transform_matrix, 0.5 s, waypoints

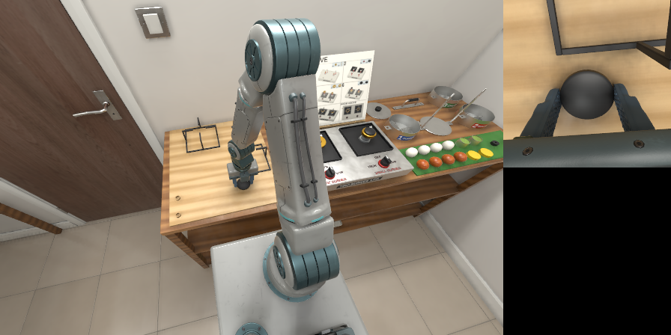R 416 66 27, 0 0 -100, -1 -100 0, 57. Base. Head -14 54. Camera -6 133 727, 57 -14 -81, -24 -97 0
matrix: 1.000 -0.012 0.003 0.416 -0.012 -1.000 0.003 0.066 0.003 -0.003 -1.000 0.027; gripper: 0.057
base: 0.000 0.000 0.000
head: -0.237 0.948

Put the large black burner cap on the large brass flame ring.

matrix: 1.000 -0.012 0.003 0.406 -0.012 -1.000 0.004 0.007 0.003 -0.004 -1.000 0.084; gripper: 0.047
